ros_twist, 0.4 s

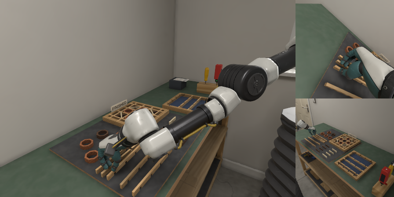R 717 -125 51, 7 -5 -100, 78 -62 9, 10, tips 15 34 124, 24 60 125, 6 59 125, -10 40 66, -21 39 60. Base. Camera 633 346 469, -9 -93 -36, -99 11 -2

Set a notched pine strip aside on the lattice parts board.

twist: {linear: {x: -0.006, y: -0.002, z: -0.009}, angular: {x: 0.01, y: -0.10, z: 0.02}}
gripper: {position: 0.010}
thumb: {thumb_x: 0.000, thumb_y: 0.000, thumb_z: 0.000}
index: {index_x: 0.000, index_y: 0.000, index_z: 0.000}
middle: {middle_x: 0.000, middle_y: 0.000, middle_z: 0.000}
ring: {ring_x: 0.000, ring_y: 0.000, ring_z: 0.000}
little: {little_x: 0.000, little_y: 0.000, little_z: 0.000}
cmd_vel: {linear: {x: 0.000, y: 0.000}, angular: {z: 0.000}}
